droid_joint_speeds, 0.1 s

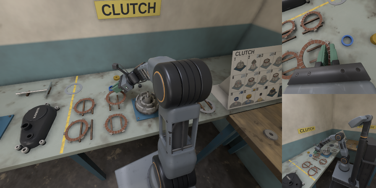R joints 9 12 114 64 58 66, 512 72 69, 32 72 -61, 91 -40 1, 10. Torso joints 292. Base. Head -23 46. Camera 14 135 521, 64 -28 -72, -39 -92 0

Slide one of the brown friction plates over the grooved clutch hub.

[0.40, -0.42, -0.01, -0.30, 0.48, 0.19, 1.00, 0.000, 0.000, 0.000, 0.00, 0.00, 0.00]
